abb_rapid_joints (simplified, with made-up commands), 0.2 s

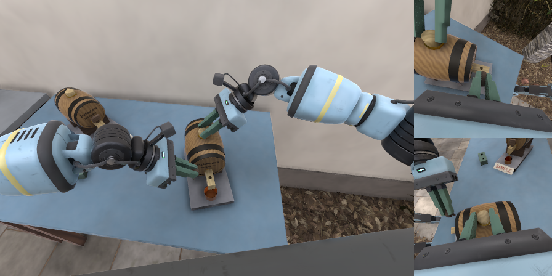R joints 96 36 -80 89 -69 57 -52, 529 -44 194, -4 72 -69, 100 6 0, 27. L joints 96 39 -93 115 -96 38 -15, 418 0 157, 4 -72 -69, -100 -6 0, 10. Torso joints 444. Base. Camera 166 -9 592, 64 -8 -77, -12 -99 0
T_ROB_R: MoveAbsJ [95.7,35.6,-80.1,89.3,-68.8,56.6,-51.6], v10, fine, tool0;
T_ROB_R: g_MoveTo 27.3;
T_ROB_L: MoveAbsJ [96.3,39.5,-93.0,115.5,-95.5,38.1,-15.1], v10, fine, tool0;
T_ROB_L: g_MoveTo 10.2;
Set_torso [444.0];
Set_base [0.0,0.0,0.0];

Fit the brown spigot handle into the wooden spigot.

T_ROB_R: MoveAbsJ [95.5,34.9,-81.5,88.4,-70.3,56.9,-51.1], v80, fine, tool0;
T_ROB_R: g_MoveTo 0.0;
T_ROB_L: MoveAbsJ [96.4,39.3,-92.8,115.0,-94.9,38.3,-15.6], v20, fine, tool0;
T_ROB_L: g_MoveTo 0.3;
Set_torso [443.1];
